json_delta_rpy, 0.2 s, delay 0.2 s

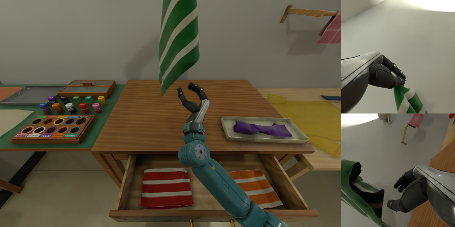R 564 -55 1074, 77 51 38, 55 -84 0, 34, tips 15 22 125, 21 71 125, 4 72 125. L 616 -28 1483, 79 -30 -53, -58 -10 -81, 0, tips 16 -46 124, 23 -52 126, 3 -44 124. Base. Head 0 42. Camera 177 0 1307, 74 0 -67, 0 -100 0

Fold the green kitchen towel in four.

{"right": {"position": {"x": 3.7, "y": 4.7, "z": 8.5}, "rotation": {"roll": 0.1, "pitch": -0.5, "yaw": -1.0}, "grip": 0.40}}
